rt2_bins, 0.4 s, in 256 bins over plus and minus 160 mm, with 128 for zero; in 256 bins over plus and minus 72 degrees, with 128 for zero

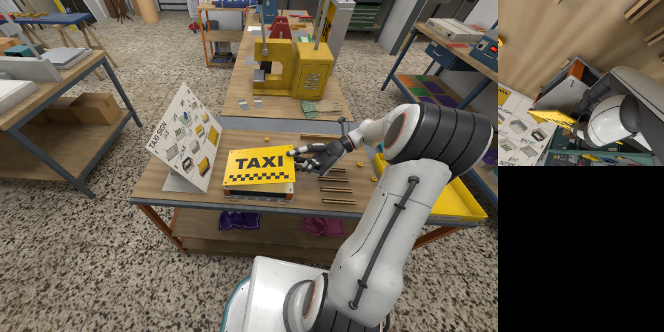R 546 112 145, -24 97 9, -16 5 -99, 0, tips 21 55 176, 34 74 178, 9 77 179, -15 61 80, -31 59 73. Base. Head 11 51. Camera 17 171 708, 62 13 -78, 20 -98 0

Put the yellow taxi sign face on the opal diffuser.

0 128 128 121 128 128 128 255 128 128 128 128 129 129 128 128 128 128 128 128 128 128 128 128 128 128 128 128
